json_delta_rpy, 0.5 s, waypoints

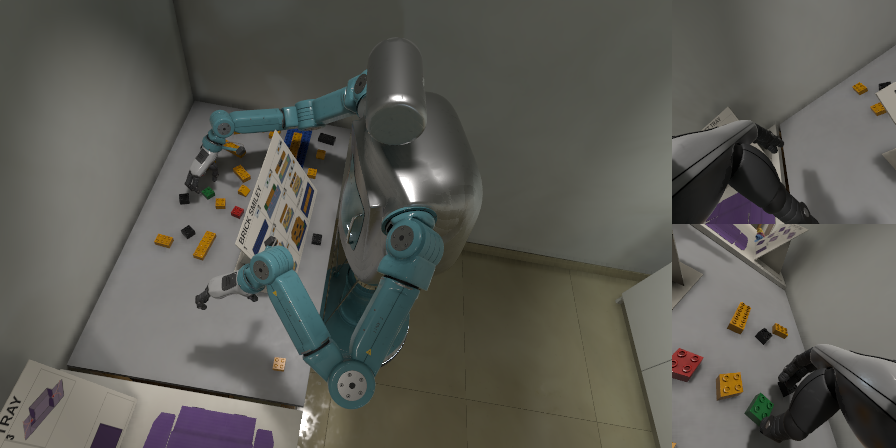R 560 -265 65, 0 0 -100, 78 62 0, 53, tips 15 13 125, 21 80 126, 4 80 125. L 464 233 243, -1 0 -100, -100 0 1, 96, tips 15 12 123, 21 -106 124, 4 -106 125. Base. Camera 368 666 1232, -16 -53 -83, -99 12 11

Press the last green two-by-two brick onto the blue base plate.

{"right": {"position": {"x": -0.2, "y": -2.0, "z": -28.0}, "rotation": {"roll": 0.1, "pitch": -0.2, "yaw": -0.2}, "grip": 0.44, "thumb": {"thumb_x": 0.0, "thumb_y": 5.0, "thumb_z": 0.0}, "index": {"index_x": 0.0, "index_y": -5.0, "index_z": 0.0}, "middle": {"middle_x": 0.0, "middle_y": -5.0, "middle_z": 0.0}}, "left": {"position": {"x": -0.6, "y": -0.6, "z": -0.7}, "rotation": {"roll": 0.0, "pitch": -0.2, "yaw": 0.0}}, "base": {"forward": -0.5, "left": 0.6, "turn_left": 0.0}}
